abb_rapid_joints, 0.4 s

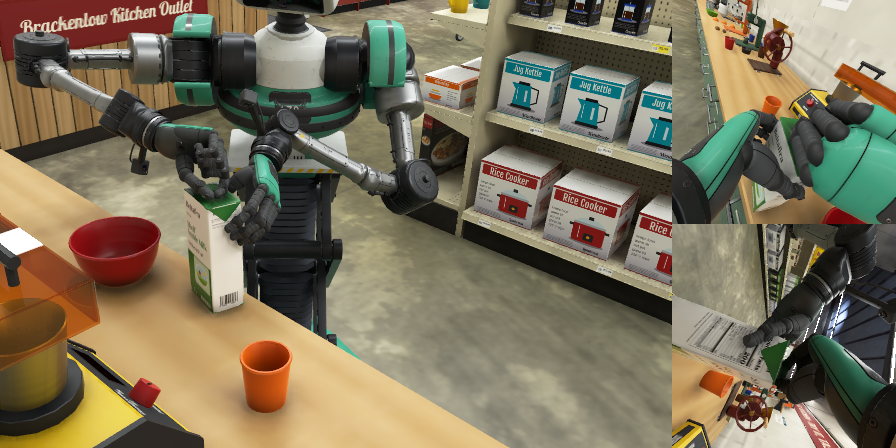R joints 112 70 -105 114 -37 18 53, 559 -124 205, 89 31 -34, -32 95 2, 0, tips 15 40 122, 17 54 123, 7 44 64, -10 41 57, -22 40 52. L joints 52 10 -55 111 -3 -79 119, 544 -116 152, 48 -73 -49, -84 -55 0, 83, tips 13 8 124, 22 -89 125, 4 -90 125, -12 -92 121, -28 -87 109. Torso joints 251. Camera 1513 -24 670, -88 9 -48, 7 100 5
T_ROB_R: MoveAbsJ [112.3,70.1,-105.5,114.4,-37.1,18.4,52.7], vmax, fine, tool0;
T_ROB_R: g_MoveTo 0.0;
T_ROB_R: Set_thumb [15.0,39.8,122.3];
T_ROB_R: Set_index [16.8,53.6,122.9];
T_ROB_R: Set_middle [6.9,43.9,64.0];
T_ROB_R: Set_ring [-9.7,41.1,57.2];
T_ROB_R: Set_little [-21.6,40.4,51.7];
T_ROB_L: MoveAbsJ [51.8,9.6,-55.1,110.6,-3.4,-79.0,118.7], vmax, fine, tool0;
T_ROB_L: g_MoveTo 82.9;
T_ROB_L: Set_thumb [12.9,8.2,123.7];
T_ROB_L: Set_index [22.1,-89.1,125.4];
T_ROB_L: Set_middle [4.4,-90.3,125.3];
T_ROB_L: Set_ring [-12.2,-91.7,121.5];
T_ROB_L: Set_little [-27.7,-86.7,108.9];
Set_torso [251.1];

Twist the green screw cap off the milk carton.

T_ROB_R: MoveAbsJ [111.2,70.4,-104.2,114.3,-35.8,19.8,51.0], vmax, fine, tool0;
T_ROB_R: g_MoveTo 0.4;
T_ROB_R: Set_thumb [15.3,37.8,122.3];
T_ROB_R: Set_index [16.1,55.4,123.5];
T_ROB_R: Set_middle [6.9,43.9,65.3];
T_ROB_R: Set_ring [-9.9,41.2,57.8];
T_ROB_R: Set_little [-21.6,39.5,52.7];
T_ROB_L: MoveAbsJ [51.6,9.3,-55.0,110.2,-3.6,-79.9,118.8], vmax, fine, tool0;
T_ROB_L: g_MoveTo 67.8;
T_ROB_L: Set_thumb [16.7,-44.4,122.9];
T_ROB_L: Set_index [20.5,-65.2,123.5];
T_ROB_L: Set_middle [4.3,-75.4,123.2];
T_ROB_L: Set_ring [-12.1,-86.1,121.5];
T_ROB_L: Set_little [-27.0,-87.1,109.5];
